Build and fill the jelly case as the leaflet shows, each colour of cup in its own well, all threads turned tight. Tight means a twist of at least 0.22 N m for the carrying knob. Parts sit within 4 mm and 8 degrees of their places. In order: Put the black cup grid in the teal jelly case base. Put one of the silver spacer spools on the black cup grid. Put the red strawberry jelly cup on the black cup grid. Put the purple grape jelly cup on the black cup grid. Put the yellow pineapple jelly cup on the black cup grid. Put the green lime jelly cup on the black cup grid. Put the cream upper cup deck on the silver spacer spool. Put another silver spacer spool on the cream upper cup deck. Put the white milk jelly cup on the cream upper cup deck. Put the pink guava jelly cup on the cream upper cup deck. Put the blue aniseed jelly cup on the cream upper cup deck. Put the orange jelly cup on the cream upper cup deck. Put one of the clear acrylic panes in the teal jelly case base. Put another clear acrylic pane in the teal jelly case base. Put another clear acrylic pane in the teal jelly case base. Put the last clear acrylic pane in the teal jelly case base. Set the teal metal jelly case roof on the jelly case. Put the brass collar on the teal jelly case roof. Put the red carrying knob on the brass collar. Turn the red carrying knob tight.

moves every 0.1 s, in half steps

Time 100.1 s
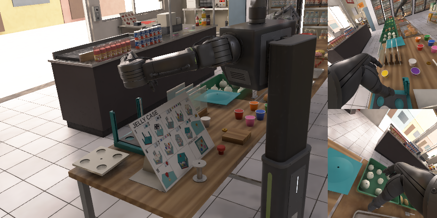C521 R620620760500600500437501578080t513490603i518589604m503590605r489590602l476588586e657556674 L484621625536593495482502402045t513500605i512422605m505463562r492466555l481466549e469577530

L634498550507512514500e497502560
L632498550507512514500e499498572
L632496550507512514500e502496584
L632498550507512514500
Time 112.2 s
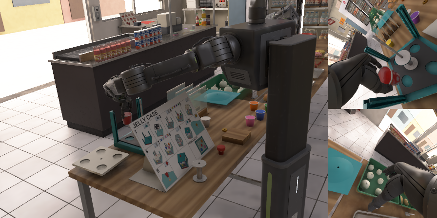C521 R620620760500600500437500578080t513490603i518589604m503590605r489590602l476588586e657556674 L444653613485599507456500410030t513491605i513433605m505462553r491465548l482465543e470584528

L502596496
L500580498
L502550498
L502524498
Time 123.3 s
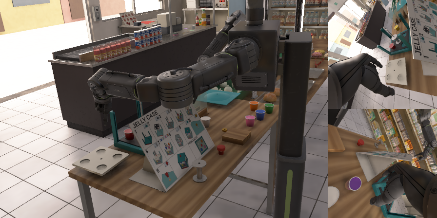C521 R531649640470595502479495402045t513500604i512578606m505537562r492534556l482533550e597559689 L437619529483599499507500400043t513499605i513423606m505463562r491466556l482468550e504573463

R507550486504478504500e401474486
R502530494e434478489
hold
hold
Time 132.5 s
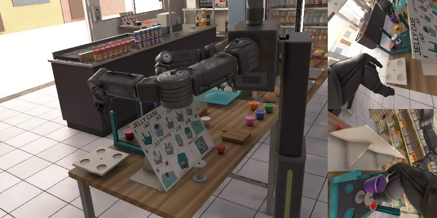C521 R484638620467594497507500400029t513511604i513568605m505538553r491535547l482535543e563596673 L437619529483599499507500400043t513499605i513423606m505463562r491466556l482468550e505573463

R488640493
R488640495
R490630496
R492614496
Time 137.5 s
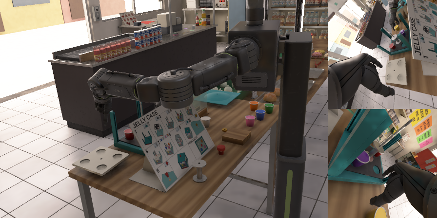C521 R484669645484598511406488469045t513500604i513579605m505536562r491534555l482533550e583617668 L437619529483599499507500400043t513499605i513423606m505463562r491466556l482468550e504573463

R507502530492548498500
R507500530492548498500
R507500532492546496500
R507500530492546496500
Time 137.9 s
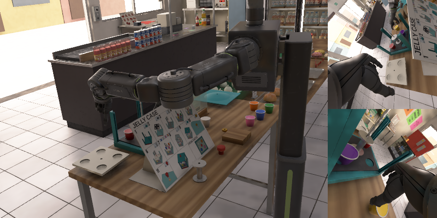C521 R485669650489599510401489498045t513500604i513579605m505536562r491534555l482533550e586621665 L437619529483599499507500400043t513499605i513423606m505463562r491466556l482468550e504573463

R507502532494546496500
R505500532494548498500
R505500532494548498500
R507500530492546496500
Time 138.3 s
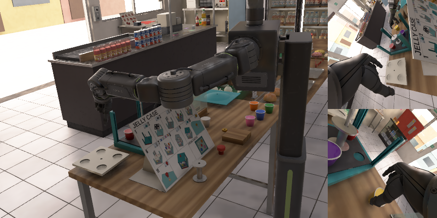C521 R486669655494600508404492526045t513500604i513579605m505536562r491534555l482533550e585624661 L437619529483599499507500400043t513499605i513423606m505463562r491466556l482468550e504573463

R507500530492546496500
R507500530492546496500
R507500532494546496500
R507502532494546498500
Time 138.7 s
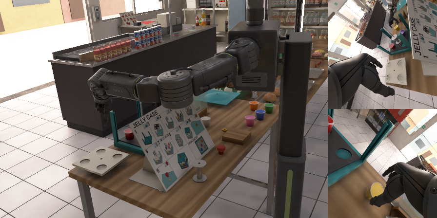C521 R487670661498600504414496552045t513500604i513579605m505536562r491534555l482533550e584627657 L437619529483599499507500400043t513499605i513423606m505463562r491466556l482468550e504573463

R505500530494546498500
R505500526494542498500
R505500522494534498500
R505500516496522498500
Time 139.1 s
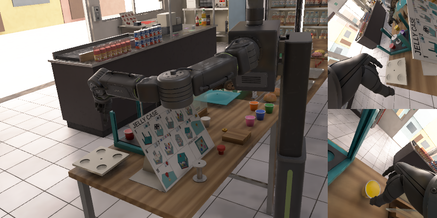C521 R487670665499600500429500570045t513500604i513579605m505536562r491534555l482533550e581628654 L437619529483599499507500400043t513499605i513423606m505463562r491466556l482468550e504573463

hold
hold
R502498500
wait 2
R502514500
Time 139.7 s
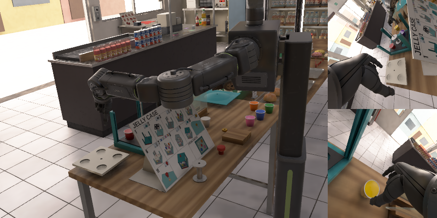C521 R487670665500600500431500572045t513500604i513579605m505536562r491534555l482533550e580628654 L437619529483599499507500400043t513499605i513423606m505463562r491466556l482468550e504573463

R502530500t500502500i500498500
R502546500t500504500i500497500
R502550500502500500500t500508501i500493501m500500498r500500498l500500498e494502492
R502544500t500504500i500497500m500501500r500500501l500500501
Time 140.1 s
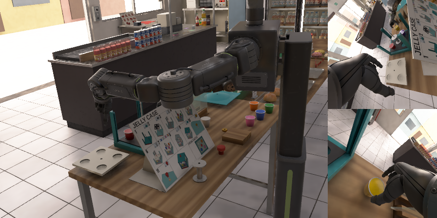C521 R487678665500600500431500572037t513505605i513574606m505536561r491534555l482533549e580629652 L437619529483599499507500400043t513499605i513423606m505463562r491466556l482468550e504573463

R502532500t500503500i500497500m500500501r500500501
R502518500r500500501
R504508500t500498500i500501500
Rt500503500i500496500m500500499r500500499l501500499
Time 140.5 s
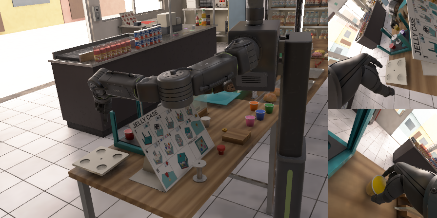C521 R487681665500600501431500572036t513506605i513573606m505536563r492534556l482533550e579629651 L437619529483599499507500400043t513499605i513423606m505463562r491466556l482468550e504573463

Rt500501500i500499500m500501500l501500500
Rt500503500i500497500m499500500
Rt500503500i500497500m500500501
hold
Rt500498500i500500499
Rt500503500i500497500m500500499l500500499
Rt500508499i500492499m500500497r500500498l500500498
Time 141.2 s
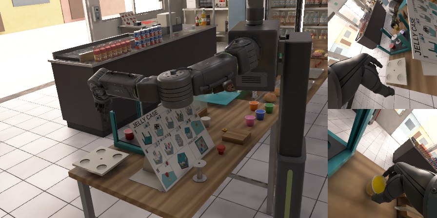C521 R487681665500600501431500572032t513508605i513569605m505537562r492534555l482533550e580629651 L437619529483599499507500400043t513499605i513423606m505463562r491466556l482468550e504573463

Rt500509499
Rt500510499i501490499m500500497r500500497l501500498
Rt500510499i501490499m500500497l501500498
Rr500500498
Rm500500497r500500498l500500498
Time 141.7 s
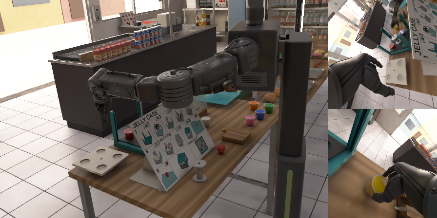C521 R487681665500600501431500572029t513510604i513568605m505537557r492534551l483533546e580630651 L437619529483599499507500400043t513499605i513423606m505463562r491466556l482468550e504573463

Rr500500498l500500498
hold
R502498500m500500498r500500498l500500498
R502488500500498500500
R500472498500496500500
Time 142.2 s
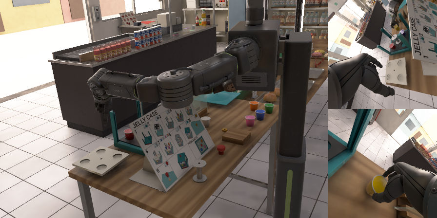C521 R487680665500600501430500572029t513510604i513568605m505537555r492533549l482533544e580629651 L437619529483599499507500400043t513499605i513423606m505463562r491466556l482468550e504573463

R500444496500492500500m500501498r500501499l500501499
R500416494500486500500
R498392490500480500500
R497376488500474500500
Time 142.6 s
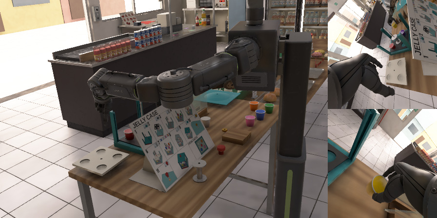C521 R487666664500600501424499566030t513510604i513568605m505538553r492534548l482534543e580627655 L437619529483599499507500400043t513499605i513423606m505463562r491466556l482468550e504573463

R497368486500472500500t501509499r500501499l500501499e488462544
R495364484500470500500e483434569
R495362484498470500500e478398593
R497362484498470500500e476376599
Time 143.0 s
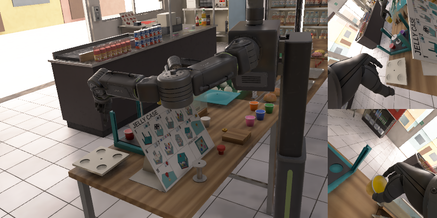C521 R485643661499600501414499551030t513510604i513568605m505538553r492535547l482535542e578617666 L437619529483599499507500400043t513499605i513423606m505463562r491466556l482468550e504573463

R501364486498470498500e478372587
R501364486498470498500e479378567
R499370480498470498500e478390549
R493380470498470500500e471402531
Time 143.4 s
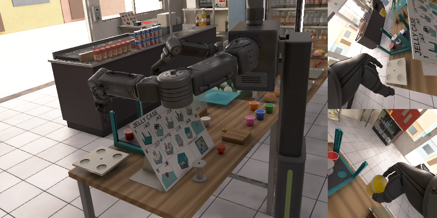C521 R485621658500600501407500535030t513510604i513568605m505538553r492535547l482535542e575596679 L437619529483599499507500400043t513499605i513423606m505463562r491466556l482468550e505573463

R486404447500468500500e463418516
R477434423500468500500e452430502
R468464399500470500500e438436489
R463484382498470500500e431442479
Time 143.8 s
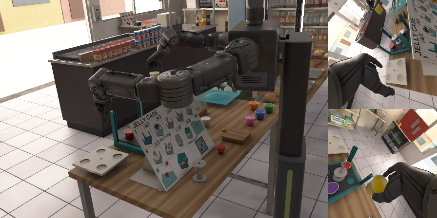C521 R480610644500600501402500518030t513510604i513568605m505538553r492535547l482535542e567583680 L437619529483599499507500400043t513499605i513423606m505463562r491466556l482468550e504573463

R461494376498470500500e423442469
R462496372498470500500e424440463
R462498372500470500500e418448450
R463500374500470502500e420466442
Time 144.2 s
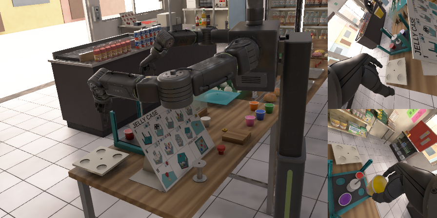C521 R473610623501600501400501500030t513510604i513568605m505538553r492535547l482535542e554573674 L437619529483599499507500400043t513499605i513423606m505463562r491466556l482468550e505573463

R465512382500470502500
R470532401498470502500
R479562425498470500500
R488592449498470500500
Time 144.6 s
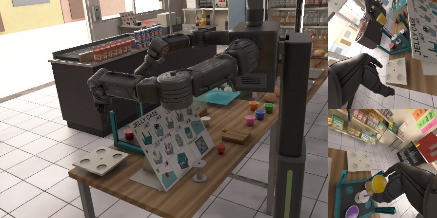C521 R467617606501600501402501482030t513510604i513568605m505538553r492535547l482535542e544574665 L437619528483599499507500400043t513499605i513423606m505463562r491466556l482468550e505573463

R493614470498470502500
R495628478498470502500
R497634482498470502500
R499636482500470502500
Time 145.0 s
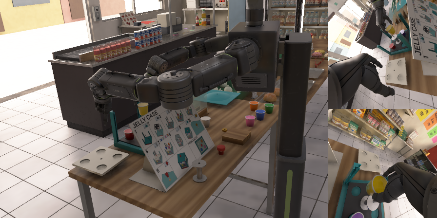C521 R466638602500600501406501465030t513510604i513568605m505538553r492535547l482535542e543585661 L437619529483599499507500400043t513499605i513423606m505463562r491466556l482468550e505573463

R499634482500470502500
R499634484500470502500
R499624484500472500500
R501610488500476500500
